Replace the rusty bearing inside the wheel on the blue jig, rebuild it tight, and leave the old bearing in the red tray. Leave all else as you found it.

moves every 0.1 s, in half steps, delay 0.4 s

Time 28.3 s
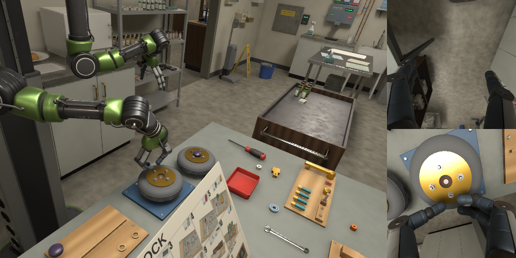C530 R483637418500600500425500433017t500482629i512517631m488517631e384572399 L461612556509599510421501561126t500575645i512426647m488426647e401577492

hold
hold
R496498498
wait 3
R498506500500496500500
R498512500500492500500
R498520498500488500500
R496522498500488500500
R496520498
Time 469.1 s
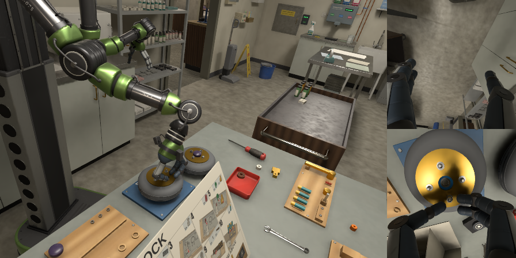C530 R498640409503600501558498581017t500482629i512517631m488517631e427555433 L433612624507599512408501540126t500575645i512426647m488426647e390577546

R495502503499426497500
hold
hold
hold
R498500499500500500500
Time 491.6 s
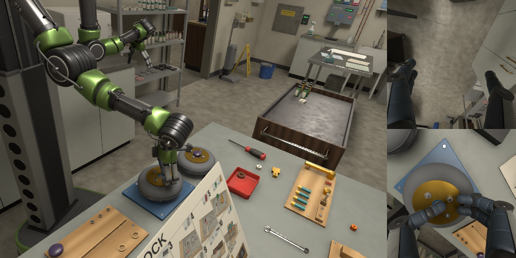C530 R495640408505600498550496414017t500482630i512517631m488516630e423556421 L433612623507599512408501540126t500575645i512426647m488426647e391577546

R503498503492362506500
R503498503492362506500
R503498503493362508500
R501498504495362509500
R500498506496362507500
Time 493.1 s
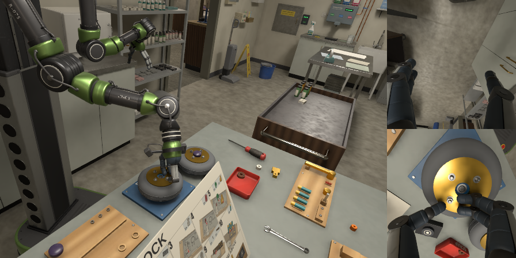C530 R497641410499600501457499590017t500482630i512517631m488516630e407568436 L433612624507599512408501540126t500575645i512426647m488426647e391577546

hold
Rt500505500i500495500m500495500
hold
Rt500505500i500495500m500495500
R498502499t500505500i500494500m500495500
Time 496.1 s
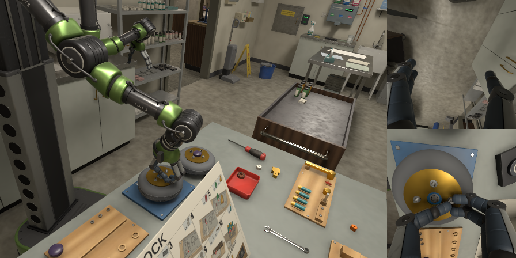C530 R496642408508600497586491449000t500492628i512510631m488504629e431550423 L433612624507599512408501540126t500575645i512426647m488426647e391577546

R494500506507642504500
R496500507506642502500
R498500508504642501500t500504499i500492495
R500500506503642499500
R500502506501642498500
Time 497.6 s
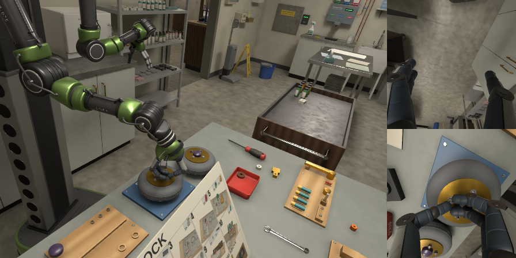C530 R496641411500600500400500508000t500491629i512509631m488504629e396572434 L433612624507599512408501540126t500575645i512426647m488426647e391577546

R496500499500498500500t500502499i500497498
R496500499499494502500t500499500i500501500
R494498498499466502500t500498500i500502500m500502500
R492496498499430502500t500496500i500503500m500504500
R492492498500396500500t500495500i500505500m500505500
R493490496501374498500t500492500i500509500m500510501
R496490494503360499500t500492501i500506500m500509502
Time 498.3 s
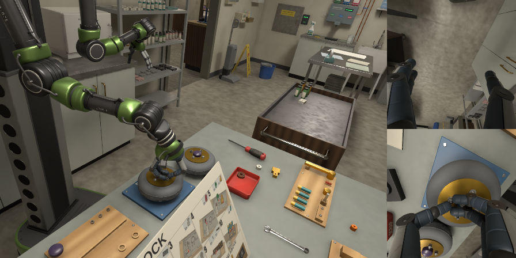C530 R496641411500600500400500508000t500491629i512510631m488504629e396573434 L433612624507599512408501540126t500575645i512426647m488426647e391577546

R498492493503352499500t500496501i500503500m500507502
R501494492501350498500m500504501
R501496492499350496500
R500496494499350496500
R500496494497350495500
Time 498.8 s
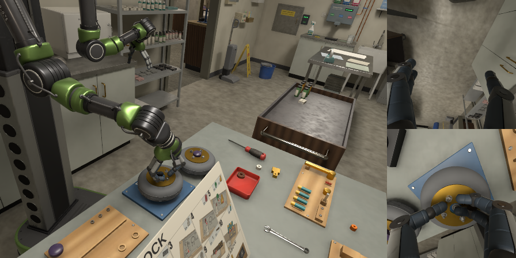C530 R494641410499600499420498440015t500483629i512517631m488513629e401570429 L433612624507599512408501540126t500575645i512426647m488426647e391577546

R501496496495350496500
R501496496493352496500
R503496497490352497500
R503496499490352499500
R504496501491350503500
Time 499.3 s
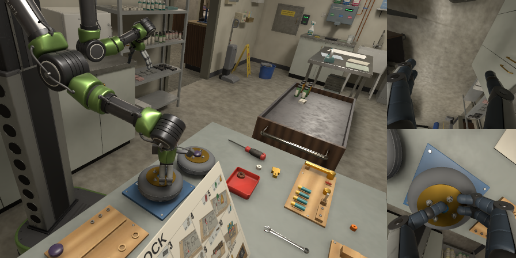C530 R495640408503600498518498402018t500482630i512517631m488516630e419559421 L433612623507599512408501540126t500575645i512426647m488426647e391577546

R503496503490350505500
R505496504492350506500
R505498504494352506500
R503498505493352508500
R501498504495352509500
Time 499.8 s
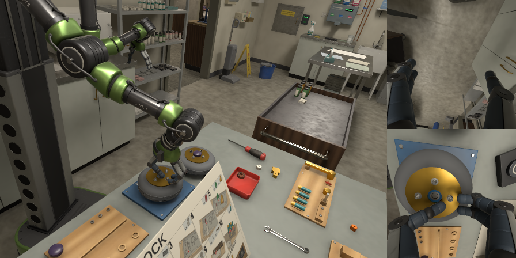C530 R496640407508600498596492471018t500482630i512517631m488517630e432549424 L433612624507599512408501540126t500575645i512426647m488426647e390577546

R498500506496350507500
R498502506496350505500
R496506507497350503500
R494508506497350501500
R494510506498366499500
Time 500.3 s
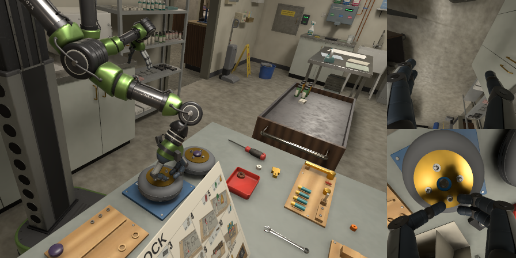C530 R498640408503600501569497573018t500482630i512517631m488517630e427555433 L433612624507599512408501540126t500575645i512426647m488426647e390577546

R495506503499410497500
hold
hold
hold
hold
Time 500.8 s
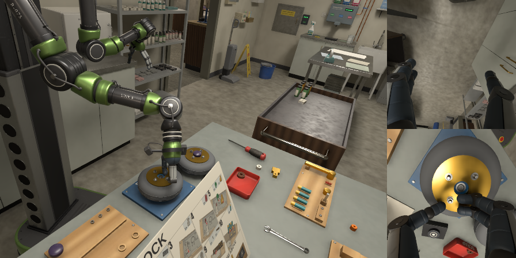C530 R497641410499600501467499594018t500482630i512517631m488517630e408568436 L433612624507599512408501540126t500575645i512426647m488426647e391577546

R494502500500476500500m500501501
R494502500500454500500
R494502500500456500500
R492502498
hold
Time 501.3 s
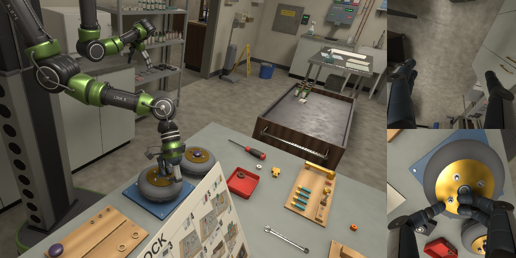C530 R498641410500600500450500587018t500482630i512517631m488516630e404569436 L433612624506599512408501540126t500575645i512426647m488426647e391577546

Rm500503502
hold
hold
Rt500501500i500499500m500500501
Rt500505500i500495500m500495500
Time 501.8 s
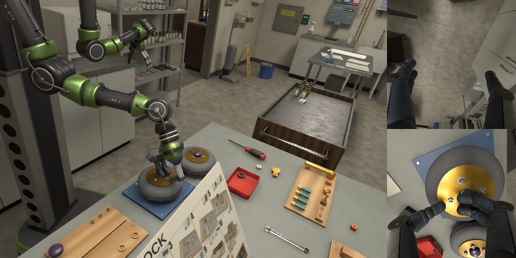C530 R497641410500600500432499574018t500482630i512517631m488516630e401571436 L433612624507599512408501540126t500575645i512426647m488426647e391577546

hold
Rt500505500i500495500m500494500
Rt500505500i500494500m500494500
Rt500505500i500495500m500494500
Rt500500499i500494499m500494499
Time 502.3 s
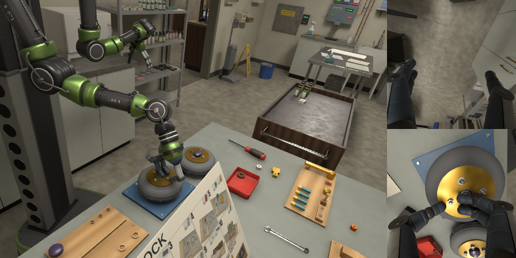C530 R497642410500600500432499573016t500483630i512516631m488516631e401571436 L433612624507599512408501540126t500575645i512426647m488426647e391577546

Rt500501499i500499499m500497499
Rt500506496i500496497m500498498
Rt500511494i500493496m500497497
Rt500513492i500490494m500495496
R498500499500530500500t500508495m500495497
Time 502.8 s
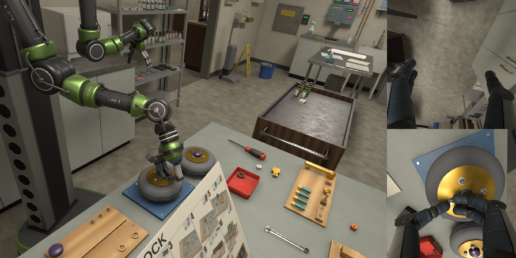C530 R497642410500600500432500573003t500489630i512510631m488508631e401571436 L433612624507599512408501540126t500575645i512426647m488426647e391577546

R499502497500576500500
R501502496500616500500t500509495i500488493m500497499
R502502494500636500500
R500502494498644499500
R499500491499646497500
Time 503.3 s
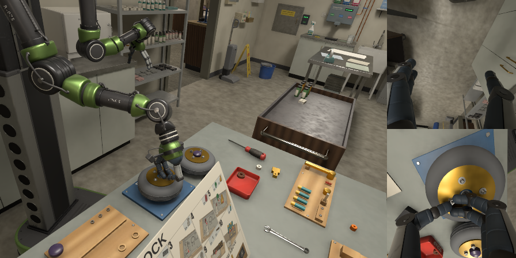C530 R497642410500600500435500576000t500492628i512510631m488503627e401571436 L433612624507599512408501540126t500575645i512426647m488426647e391577546

R496500492499646496500
R494500492502646494500
R492500491502644492500
R490500493505644491500
R489500494507644492500i500487492m500498499
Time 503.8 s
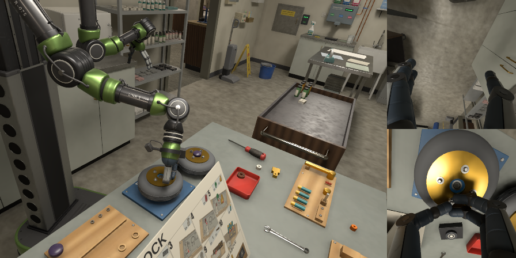C530 R498642409502600501523499597000t500492628i512510631m488501627e418562435 L433612624507599512408501540126t500575645i512426647m488426647e391577546

R489502494511646493500
R489502496512646495500
R489502496513646498500
R490502499513646500500t500508497i500486491
R489502501514646502500
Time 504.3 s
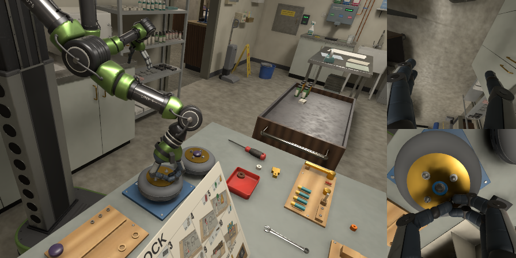C530 R497642408508600498596493528000t500492628i512510631m488501627e431551429 L433612624507599512408501540126t500575645i512426647m488426647e391577546

R491500501513646504500
R491502503513646506500
R492502504511646506500
R492502504509646505500
R494502504505646504500
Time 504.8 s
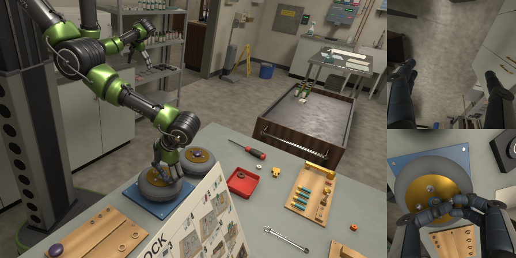C530 R496642408507600497570493429000t500493628i512510632m488501627e428552422 L433612624507599512408501540126t500575645i512426647m488426647e391577546

R494502506504646501500
R496502505502646501500
R498502506501646498500
R499502504501640498500
R499504504499630496500
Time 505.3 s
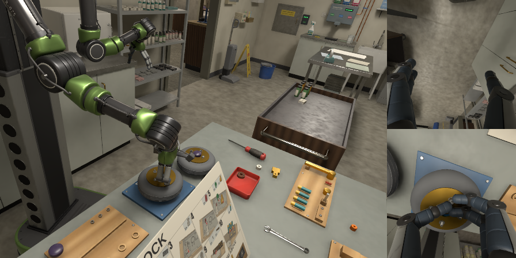C530 R495642409500600499472499404000t500492629i512510632m488501627e412564423 L433612624507599512408501540126t500575645i512426647m488426647e391577546

R499502504499614496500
R499502502499576496500
Ri500486490
R496502501501514498500
R496502501
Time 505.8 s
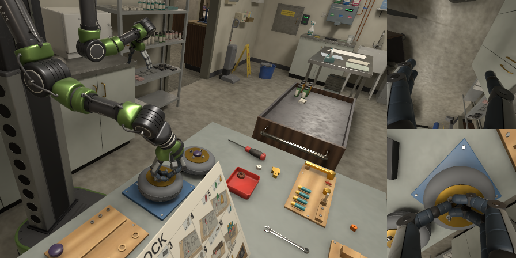C530 R496641410498600500403498475000t500492629i512510631m488501627e398572431 L433612624506599512408501540126t500575645i512426647m488426647e391577546

hold
hold
Rt500504498i500493496
R496502501500498500500t500499500i500500501m500501500
R494498500500492500500t500498500i500502500m500502500
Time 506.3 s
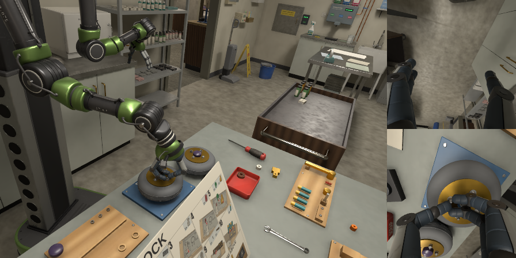C530 R496641410500600500400500509000t500491629i512510631m488501627e396573434 L433612623507599512408501540126t500575645i512426647m488426647e391577546

R494494500500484500500t500497500i500503500m500503500
R494490498500458500500t500496500i500505500m500504500
R494490498500424500500t500492500i500510500m500512502
R495492496500396500500i500509499m500512502
R496498494500382500500i500504499m500510502
R496504492501376498500i500500499m500505502
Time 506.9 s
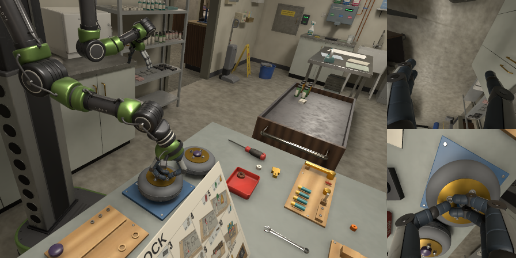C530 R496641411500600500400500505000t500490629i512510631m488503627e396573434 L433612624507599512408501540126t500575645i512426647m488426647e391577546

R496510492501376498500i500498500m500503501
R497508495501400498500
R498504499503440499500
hold
hold
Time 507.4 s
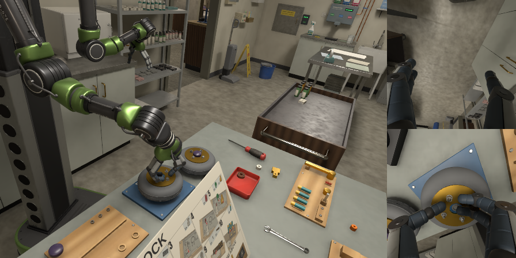C530 R495641410499600499421499439018t500482629i512519631m488515630e401570429 L433612624507599512408501540126t500575645i512426647m488426647e391577546

hold
hold
hold
hold
R501500498
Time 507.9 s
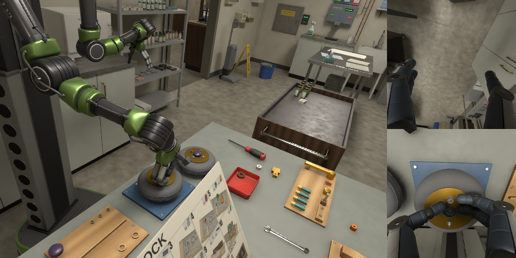C530 R495642410500600500455500411018t500482629i512517631m488517630e408566425 L433612624507599512408501540126t500575645i512426647m488426647e391577546

hold
hold
hold
R497500497499470497500
R497498497499444497500
R497498497499446497500
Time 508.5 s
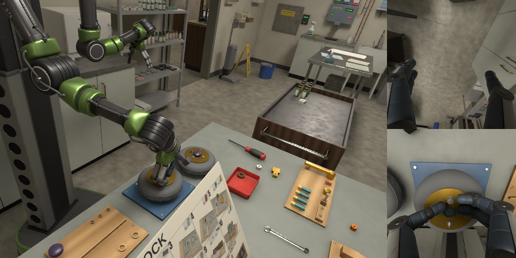C530 R495642409500600500455500411018t500482629i512517631m488517630e409566425 L433612624507599512408501540126t500575645i512426647m488426647e391577546

hold
R498500499500490500500
hold
hold
hold
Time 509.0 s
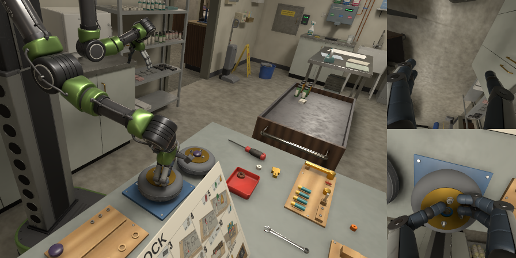C530 R495642409501600500476500403018t500482629i512517631m488517630e412564423 L433612624507599512408501540126t500575645i512426647m488426647e391577546

Rt500505500i500495500m500496500
hold
Rt500502500i500495500m500496500
Rt500497500i500495500m500496500
Ri500495500m500496500
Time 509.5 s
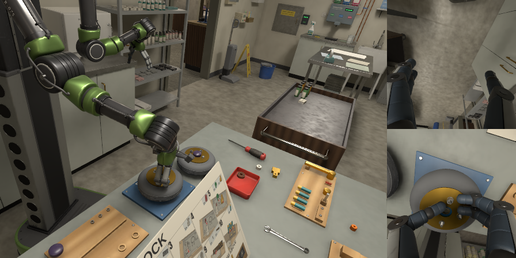C530 R495642409501600500480500402018t500482629i512517631m488517630e413563423 L433612624507599512408501540126t500575645i512426647m488426647e391577546

Ri500495500m500496501
Ri500495500m500496501
Ri500500499m500495501
R497498501i500499499m500497499
Rt500503499i500497498
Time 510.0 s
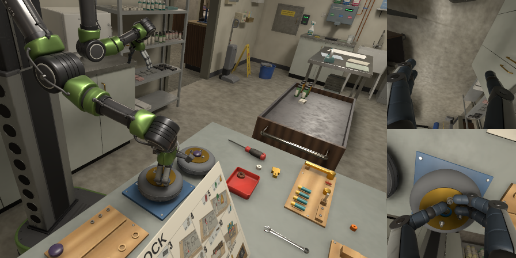C530 R495642409501600500480500402010t500484629i512510631m488511630e413563423 L433612624507599512408501540126t500575645i512426647m488426647e391577546

Rt500507497i500494497m500497497
Rt500511493i500491495m500494495
Rt500510494i500490495m500494496
Rt500507496i500490495m500494497
R499498502500522500500t500504499i500492496m500499500
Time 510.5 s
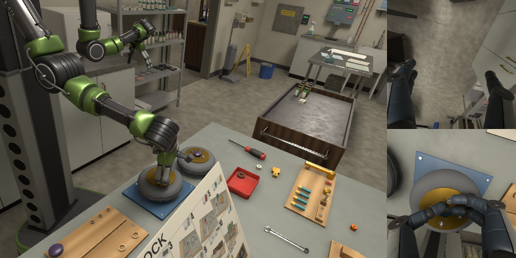C530 R495642409501600500480500402007t500483629i512508631m488506630e413563423 L433612623507599512408501540126t500575645i512426647m488426647e391577546

R499498504499564502500t500500501i500494498m500502503
R500498506501604503500
R500500506502626501500t500502499i500493496m500501501
R500500506501608498500t500504498i500493496
R500500506501568498500t500505497i500493495m500498498
